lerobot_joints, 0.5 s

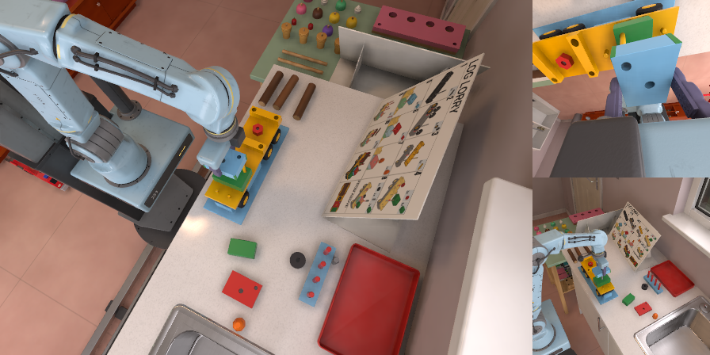R joints -1 10 12 106 -24 76 -9, 466 83 182, 0 0 -100, 2 -100 0, 57. Torso joints 484. Base. Camera 709 -151 769, -21 32 -92, 90 42 -6
{"j1.pos": -1.3, "j2.pos": 9.9, "j3.pos": 11.8, "j4.pos": 105.8, "j5.pos": -23.8, "j6.pos": 76.2, "j7.pos": -8.5, "grip.pos": 79, "t1.pos": 483.7, "forward.pos": 0.0, "left.pos": 0.0, "turn_left.pos": 0.0}

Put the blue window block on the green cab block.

{"j1.pos": -1.9, "j2.pos": 12.4, "j3.pos": 11.7, "j4.pos": 109.8, "j5.pos": -22.1, "j6.pos": 68.8, "j7.pos": -5.0, "grip.pos": 65, "t1.pos": 483.7, "forward.pos": 0.0, "left.pos": -0.1, "turn_left.pos": 0.0}
